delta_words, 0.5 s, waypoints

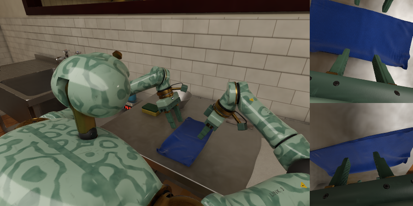R 188 427 581, -36 90 23, -55 0 -83, 50. L 87 422 648, 35 90 -25, -56 -1 -83, 51. Camera 1384, -1 45 89, 100 1 0

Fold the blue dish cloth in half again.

R left 12 down 43 away 3 tipleft 1 L right 5 down 44 near 8 tipnear 1 tipright 1
